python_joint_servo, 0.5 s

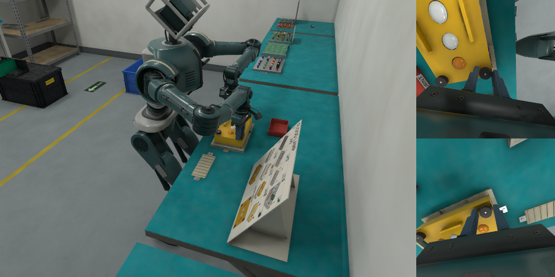R joints 85 35 -93 116 -97 86 -87, 380 -96 76, 1 0 -100, -19 -98 0, 34. L joints 87 36 -98 135 -98 84 165, 280 94 76, 0 -1 -100, -90 43 0, 29. Torso joints 354. Base. Camera 583 -1194 826, -25 78 -57, 95 32 2
right.servo_j([1.487, 0.608, -1.631, 2.029, -1.692, 1.502, -1.527])
right.gripper.move(0.034)
left.servo_j([1.524, 0.624, -1.713, 2.359, -1.717, 1.465, 2.876])
left.gripper.move(0.029)
torso.move(0.354)
base.move(0.000, 0.000, 0.000)

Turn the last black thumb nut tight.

right.servo_j([1.517, 0.605, -1.672, 2.024, -1.677, 1.470, -2.650])
left.servo_j([1.541, 0.618, -1.740, 2.356, -1.719, 1.446, 2.299])
left.gripper.move(0.000)
torso.move(0.357)
base.move(0.000, 0.000, -0.001)
